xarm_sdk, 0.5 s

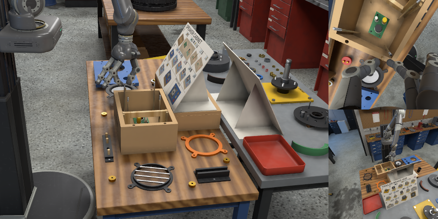R 450 -24 972, -1 -10 -99, -85 -53 7, 17, tips 0 -21 175, 30 117 164, 0 19 178, -30 115 165. Base. Camera 503 -1639 1694, 7 88 -47, 100 -5 5
arm.set_servo_cartesian([449.5, -23.6, 972.2, 176.2, -4.7, -57.9])
arm.set_gripper_position(95)
arm.move_thumb(0.0, -21.0, 175.4)
arm.move_index(30.3, 116.9, 163.7)
arm.move_middle(0.0, 19.3, 178.0)
arm.move_ring(-30.3, 114.5, 165.4)
base.move(0.0, 0.0, 0.0)

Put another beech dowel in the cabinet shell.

arm.set_servo_cartesian([449.4, -23.6, 973.7, 176.2, -4.7, -57.9])
arm.set_gripper_position(99)
arm.move_thumb(0.0, -21.3, 175.4)
arm.move_index(30.3, 124.9, 156.9)
arm.move_middle(0.0, 19.5, 177.8)
arm.move_ring(-30.3, 123.8, 157.5)
